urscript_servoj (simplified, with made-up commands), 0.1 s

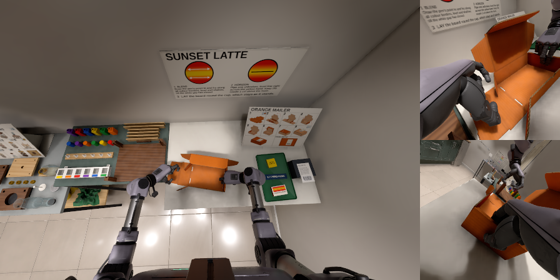R joints -7 -2 82 49 -77 -101, 301 -100 40, 3 22 -98, 5 97 22, 6, tips 16 39 122, 22 60 125, 5 59 124, -12 43 55, -28 41 51. L joints -17 14 98 64 -53 -42, 339 200 107, -4 -44 -90, -87 46 -19, 30, tips 16 -15 108, 24 -77 110, 5 -44 75, -11 -40 66, -27 -37 60. Torso joints 739. Base. Camera 216 -1 976, 36 -1 -93, -2 -100 0
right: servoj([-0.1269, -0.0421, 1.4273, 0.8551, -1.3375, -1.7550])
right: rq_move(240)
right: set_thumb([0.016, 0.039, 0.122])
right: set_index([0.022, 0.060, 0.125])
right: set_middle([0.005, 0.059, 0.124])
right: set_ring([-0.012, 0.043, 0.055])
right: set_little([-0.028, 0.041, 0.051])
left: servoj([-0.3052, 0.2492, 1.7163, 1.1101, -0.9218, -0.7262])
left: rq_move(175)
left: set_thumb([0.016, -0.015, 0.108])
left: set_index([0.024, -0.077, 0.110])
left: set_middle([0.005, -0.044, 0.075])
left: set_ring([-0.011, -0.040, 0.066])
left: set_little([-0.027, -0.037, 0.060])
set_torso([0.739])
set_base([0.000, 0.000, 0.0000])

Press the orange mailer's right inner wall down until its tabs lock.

right: servoj([-0.1170, -0.0618, 1.4100, 0.8049, -1.3470, -1.7258])
right: rq_move(254)
right: set_thumb([0.017, 0.052, 0.117])
right: set_index([0.021, 0.051, 0.122])
right: set_middle([0.005, 0.054, 0.122])
right: set_ring([-0.012, 0.043, 0.056])
left: servoj([-0.3085, 0.2522, 1.7216, 1.1099, -0.9221, -0.7222])
left: rq_move(174)
left: set_thumb([0.015, -0.016, 0.108])
left: set_middle([0.005, -0.044, 0.074])
left: set_ring([-0.011, -0.040, 0.067])
left: set_little([-0.027, -0.038, 0.060])
set_torso([0.738])
